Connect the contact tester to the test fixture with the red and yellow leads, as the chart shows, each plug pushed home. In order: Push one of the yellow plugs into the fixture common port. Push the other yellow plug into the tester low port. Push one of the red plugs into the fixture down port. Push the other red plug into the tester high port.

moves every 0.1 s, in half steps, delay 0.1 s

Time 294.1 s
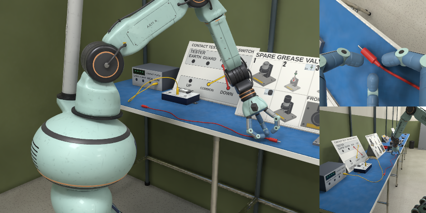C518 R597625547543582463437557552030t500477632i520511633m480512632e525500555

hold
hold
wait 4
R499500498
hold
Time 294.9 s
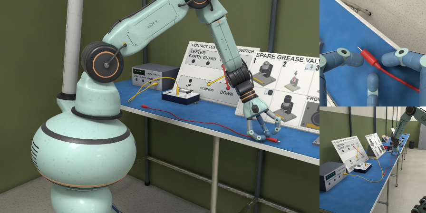C518 R597625546544582463437557552030t500477632i520511633m480512632e525501554

hold
hold
R498502501
R498506501
R500508500
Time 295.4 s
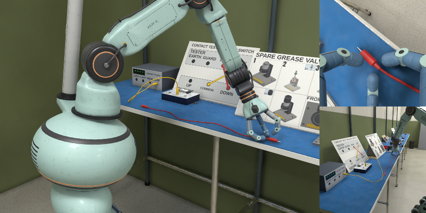C518 R597626546544582463437557552030t500477632i520511633m480512632e525501555

R502510499
R500510500
R500508500
R500500500
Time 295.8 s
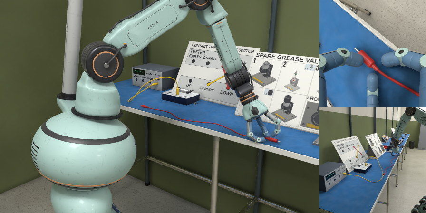C518 R597627546544582463437557552029t500477632i520510632m480511632e526502555

hold
Rm500501501
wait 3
R500502500499500498500t500505500i495498500m504498500
hold
